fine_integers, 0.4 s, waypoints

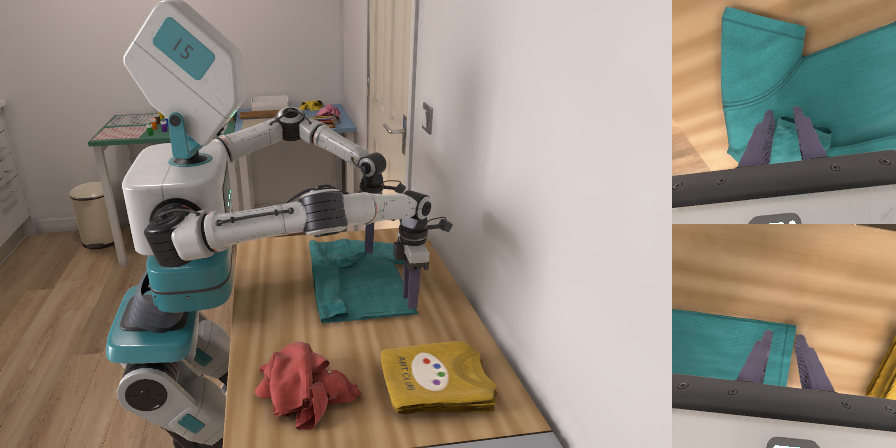R 582 -125 39, 0 0 -100, -1 -100 0, 36. L 532 169 42, -3 1 -100, -20 -98 0, 30. Base. Camera 253 -1233 795, 11 90 -43, 99 -14 -2
58224,-12485,3928,31413,-231,32,3576,53241,16879,4169,-31220,3098,499,2984,0,0,0

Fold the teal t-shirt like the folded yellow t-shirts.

58225,-12464,3926,31415,-227,30,3576,55538,16417,6642,-29287,9981,1671,2964,0,2,0
